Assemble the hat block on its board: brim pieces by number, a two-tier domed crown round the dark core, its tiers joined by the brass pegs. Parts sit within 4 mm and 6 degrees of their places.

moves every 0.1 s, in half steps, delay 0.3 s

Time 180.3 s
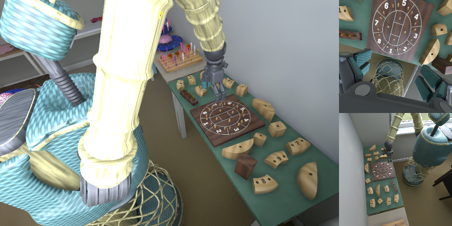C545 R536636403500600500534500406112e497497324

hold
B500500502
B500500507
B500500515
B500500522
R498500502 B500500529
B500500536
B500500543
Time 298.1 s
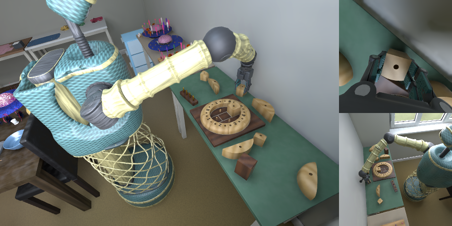C545 R599688470500600500566500425053e536569390

R498486500e499494492
R494468496e497482486
R483444481500504500500e488454473
R467430464500506500500e479432457
R452428449500508500500e472420444
R441438438500512500500e467420438
R435450431498514502500e465424434
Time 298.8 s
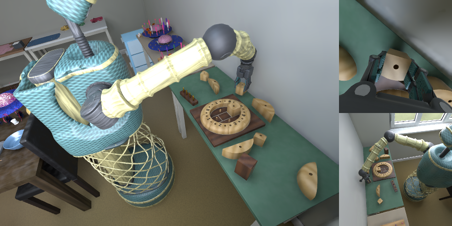C545 R597682469500600500565500424053e535563386

R430458425498514502500
R428468423500514502500
R428476423500514502500
R428482421498514502500e458446441
R426488419498514502500e458450441
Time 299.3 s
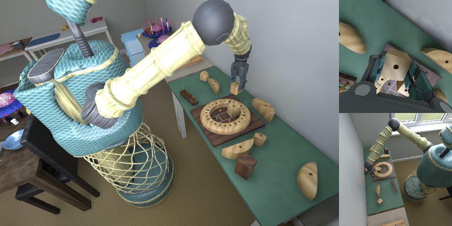C545 R581666452501600500557500418053e525541369

R424496419498516502500e456454445
R424504419498516502500e458458451
R428516421498514502500e463466459
R432526427500514500500e468474470
R448536446500512500500
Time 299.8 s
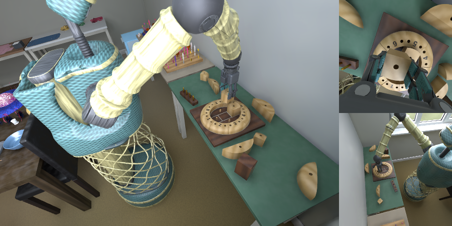C545 R561662430501600500545500411053e513526353

R465538464498506502500
R485530483498502502500
R496518494
R498508498
R498504500
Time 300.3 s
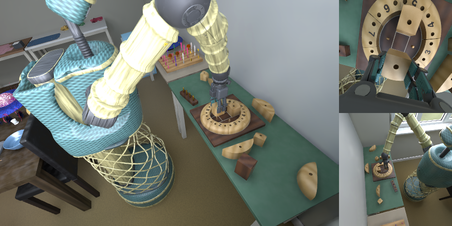C545 R545670413500600500535500406053e507520347

hold
hold
hold
hold
hold
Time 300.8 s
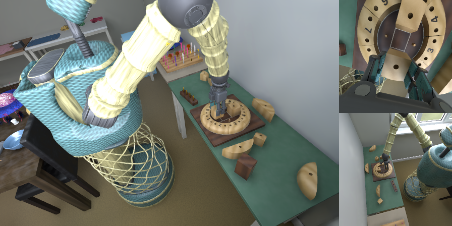C545 R545673412500600500534500406053e508521348

R498506500500502500500
R496516500
R496522500
R496524500
R498522500
R498520500e513512509
R500522500e513512509
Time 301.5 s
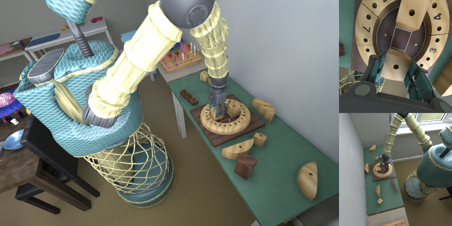C545 R544675412500600500534500406053e509522350

R498524500e513512513
R498524500e513512511
R500522500e511512511
Re507510508
hold
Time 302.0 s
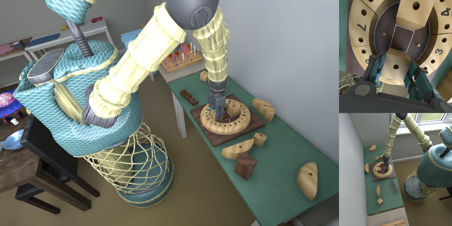C545 R544682412500600500534500406053e512524354

hold
hold
R498508500
R498502500500500500516
R498500500
hold
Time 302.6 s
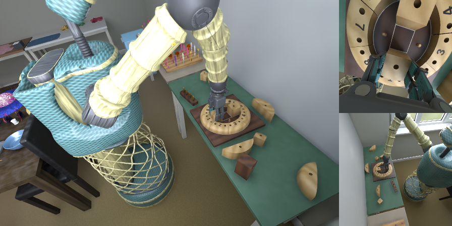C545 R544683412500600500534500406053e512525354

hold
hold
hold
R500486500
R500468500
R502442496e473478458
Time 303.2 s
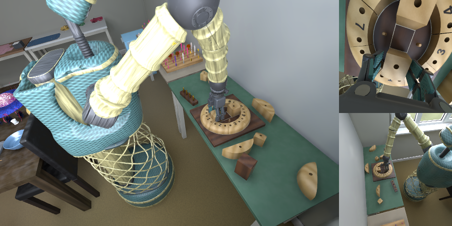C545 R544683412500600500534500406069e512525355

R503422488500500500492e461472439
R513422459e456474423
R521436432500502500500e457484411
R528456414500504502500e461498409
R529474406498504502500e467506412
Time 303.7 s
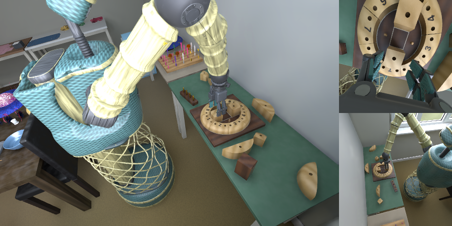C545 R544669410501600500534500406066e506520346

R531484401498504500500e472512418
R531492399e472514424
R531502401498504500500e477520432
R531508401498504500500e481524437
R533514405e484524443
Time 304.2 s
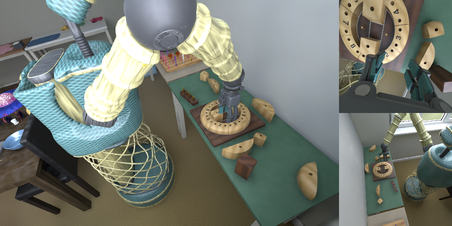C545 R552659385500600501531501405061e496519321

R528520412498504498500e488524451
R519522434
R513520459
R508516479498500500500
R504510494
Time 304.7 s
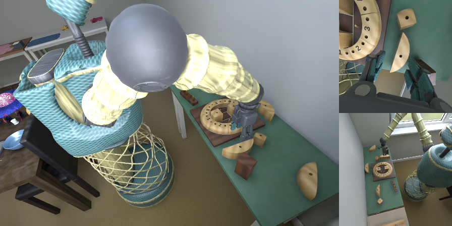C545 R560662362500600501528501404061e490526303

R500506498
hold
hold
hold
hold
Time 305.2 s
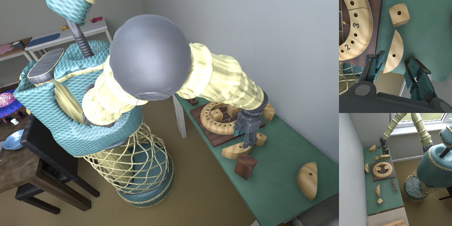C545 R562666355500600500528500404061e491529300

hold
R498500502
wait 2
R500498502
hold
R500500502
R500510500
R500522500
R500538502
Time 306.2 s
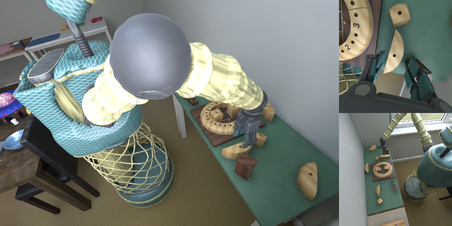C545 R562666356500600500528500404061e491528301

R500550502e529522508
R500554502
R500552502
R500548502
R500542502
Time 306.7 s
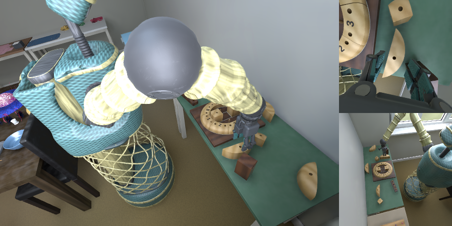C545 R562674356500600500528500404061e496532303

R500532500e516518505
R498522500
R500510500
hold
hold
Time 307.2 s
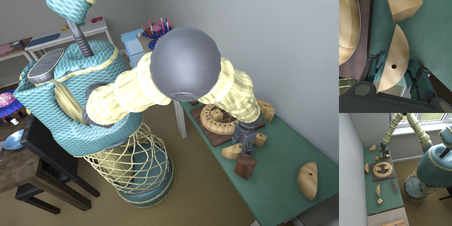C545 R562687356500600500528500404061e503537306

R498498502500500500481
hold
R500500500
hold
hold
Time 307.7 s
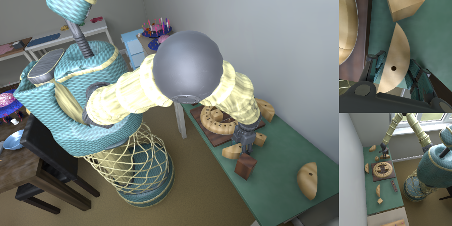C545 R562688356500600500528500404056e504538307

hold
hold
R500486502
R500466502
R500436502e465472483
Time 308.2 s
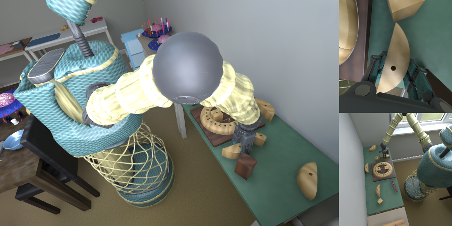C545 R562688356500600500528500404050e504538306

R498414506e454466475
R498408526e459462493
R500416552500498500500e475462516
R504438580e501470540
R503460598500496500500e520478559
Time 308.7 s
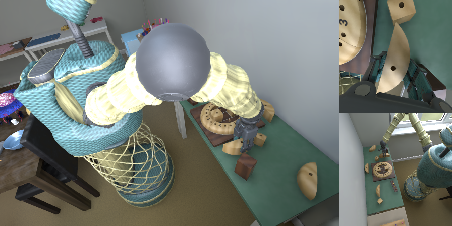C545 R562676356500600500528500404050e497532303

R502482606500494500500e531486570
R502496606e538494573
R502508606502496500500
R502516604502494500500
R502528586502496500500
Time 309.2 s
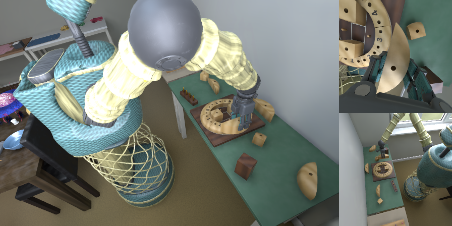C545 R562661375500600499530499405050e498524316

R503536562e538520549
R500534530
R501528508
R500520500
R500512500
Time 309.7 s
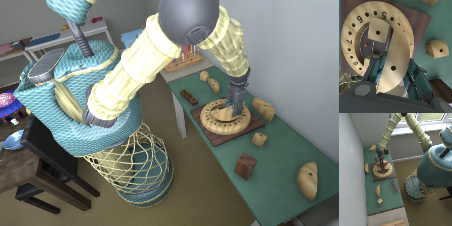C545 R563667402500600499534499406050e509526336

R500506500
hold
hold
hold
R497500508500498500500
